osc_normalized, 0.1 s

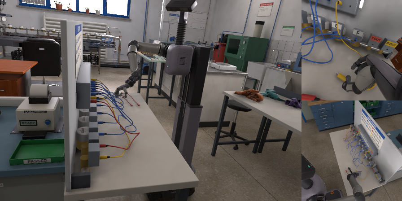R 476 116 879, 9 52 -85, 98 -17 0, 12, tips 14 22 90, 14 57 92, 6 37 62, -8 34 55. Base. Camera 679 1472 1352, -28 -90 -32, -96 26 10

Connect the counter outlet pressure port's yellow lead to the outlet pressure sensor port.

[-0.007, 0.014, -0.039, 0.000, 0.001, -0.017, 0.68, 0.000, 0.000, 0.000, 0.000, 0.000, 0.000, 0.000, 0.000, 0.000, 0.000, 0.000, 0.000, 0.000, 0.000, 0.000]
